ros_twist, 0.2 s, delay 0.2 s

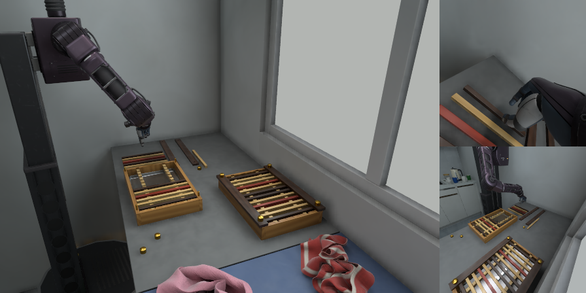R 313 31 75, -1 0 -100, 15 99 0, 10, tips 12 23 104, 13 55 105, 6 36 62, -8 34 55, -18 33 50. Base. Camera -52 -1330 614, 47 80 -38, 86 -51 -1

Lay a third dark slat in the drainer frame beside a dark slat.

twist: {linear: {x: 0.000, y: 0.003, z: -0.022}, angular: {x: -0.03, y: -0.04, z: 0.00}}
gripper: {position: 0.010}
thumb: {thumb_x: 0.000, thumb_y: 0.000, thumb_z: 0.000}
index: {index_x: 0.000, index_y: 0.000, index_z: 0.000}
middle: {middle_x: 0.000, middle_y: 0.000, middle_z: 0.000}
ring: {ring_x: 0.000, ring_y: 0.000, ring_z: 0.000}
little: {little_x: 0.000, little_y: 0.000, little_z: 0.000}
cmd_vel: {linear: {x: 0.000, y: 0.000}, angular: {z: 0.00}}
